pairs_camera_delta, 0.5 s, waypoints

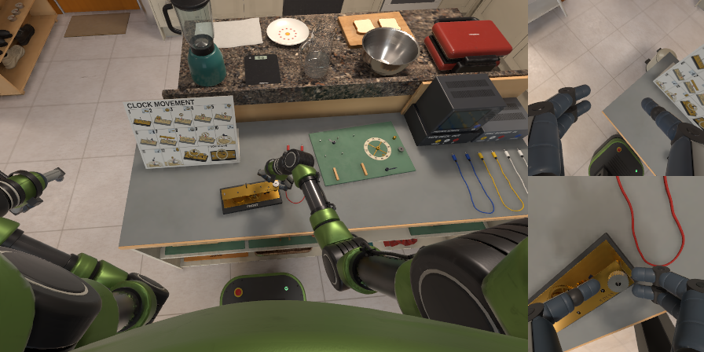R 46 31 1019, 0 45 89, 93 33 -17, 36, tips 0 -27 129, 12 26 130, -12 26 130. L -559 35 638, -41 5 91, 66 -68 33, 67, tips 0 43 145, 12 -41 147, -12 -41 147. Base. Camera 1002, 0 -45 -90

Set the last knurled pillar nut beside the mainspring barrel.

R: position x=+15 y=-25 z=-27 rotation rx=+11.4 ry=-1.7 rz=-19.5 grip=+1 thumb thumb_x=+0 thumb_y=+0 thumb_z=+0 index index_x=+0 index_y=+0 index_z=+0 middle middle_x=+0 middle_y=+0 middle_z=+0 | L: position x=+0 y=+0 z=+0 rotation rx=-0.1 ry=+0.2 rz=+0.6 grip=-1 thumb thumb_x=+0 thumb_y=+1 thumb_z=+0 index index_x=+0 index_y=+0 index_z=+0 middle middle_x=+0 middle_y=+0 middle_z=+0 | base forward=+0 left=-1 turn_left=+0.0
